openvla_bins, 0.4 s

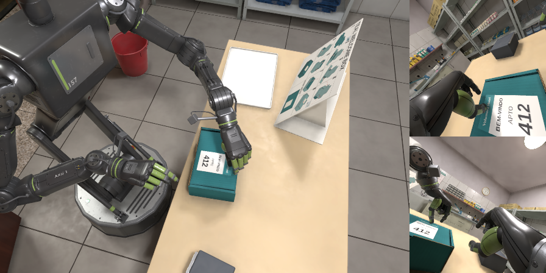R -102 129 895, 82 45 36, 50 -24 -83, 21, tips 15 22 124, 16 72 125, 6 43 74, -10 40 66, -21 40 59. L 91 100 969, 10 76 64, -35 -58 74, 15, tips 16 -23 125, 16 -63 126, 6 -43 74, -10 -40 66, -22 -39 60. Base. Camera 1759, 0 -55 -83

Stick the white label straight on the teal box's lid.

128 128 128 128 128 128 56 128 128 128 128 128 128 128 128 128 128 128 128 128 128 128 113 119 133 156 89 103 9 128 122 127 128 130 127 128 128 127 128 128 127 128 128 128 128 128 128
